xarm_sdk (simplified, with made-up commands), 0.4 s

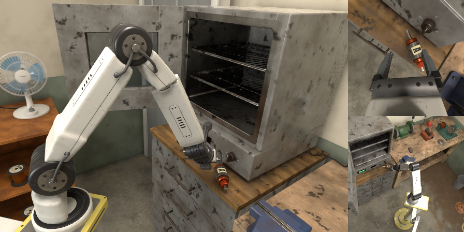R 452 -337 95, 68 -22 -70, -6 -97 25, 67. Camera -247 -339 610, 88 17 -45, 21 -98 3
arm.set_servo_cartesian([452.2, -336.7, 95.3, 160.4, -42.5, 9.7])
arm.set_gripper_position(835)

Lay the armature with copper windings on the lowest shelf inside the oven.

arm.set_servo_cartesian([458.6, -374.0, 73.6, 157.7, -43.8, 11.1])
